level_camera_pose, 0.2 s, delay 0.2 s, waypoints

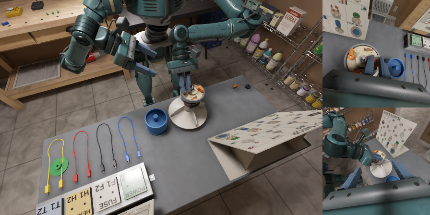R -40 324 396, 83 56 2, 2 0 -100, 88. L 86 457 387, 15 76 -63, -95 -6 -31, 14. Base. Camera 676, -3 83 55, 100 3 0
R490581349583556502502500400088 L522614347515576437405494469014 B500500500

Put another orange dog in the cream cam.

L522615347516576437405494468021
